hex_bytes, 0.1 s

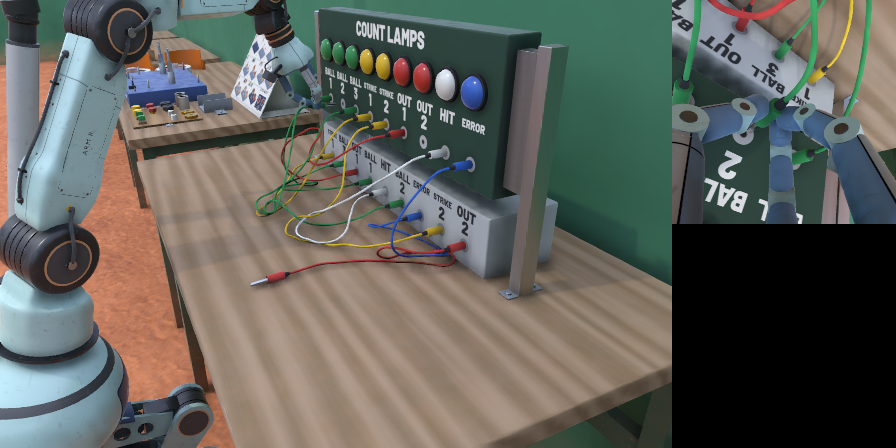R -63 281 1220, 36 92 16, -50 5 86, 4, tips 0 -21 145, 1 2 144, -8 1 148. Base. Camera 473, -1 43 90, 100 3 0

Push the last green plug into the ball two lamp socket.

7CA80D82A800800800C6F800800800800800800800800800800800800
